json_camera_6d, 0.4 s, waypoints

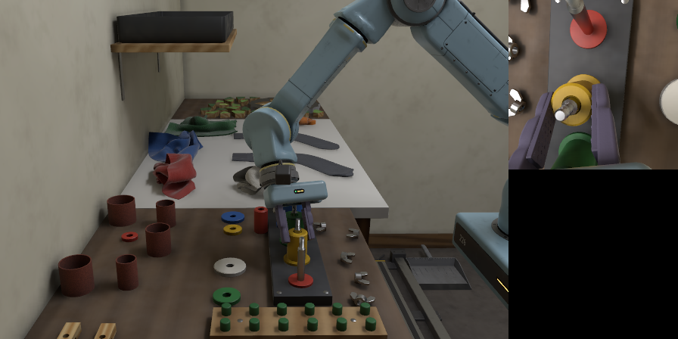R 58 112 856, 15 96 -25, -97 8 -25, 32. Base. Camera 444, 0 -95 -32
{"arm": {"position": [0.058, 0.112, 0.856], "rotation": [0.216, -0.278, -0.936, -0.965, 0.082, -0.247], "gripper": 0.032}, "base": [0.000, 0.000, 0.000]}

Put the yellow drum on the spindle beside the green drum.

{"arm": {"position": [0.058, 0.112, 0.855], "rotation": [0.205, -0.276, -0.939, -0.969, 0.077, -0.235], "gripper": 0.047}, "base": [0.000, 0.000, 0.000]}
